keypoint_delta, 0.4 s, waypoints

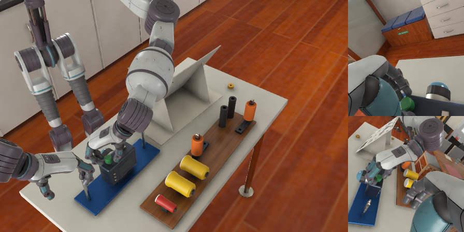R -304 819 557, 0 100 0, 84 0 55, 77, tips 22 9 153, 34 107 155, 9 106 155. L -230 932 747, 2 100 2, 100 -2 4, 33, tips 22 -31 153, 33 -85 154, 9 -84 154. Base. Camera 1080, 0 70 71, 100 0 0

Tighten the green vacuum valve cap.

R500499501496500496504500501t500500500i500500500m500501500 L502498503487501531506500460t500500500i500499500m500499500 B500500500
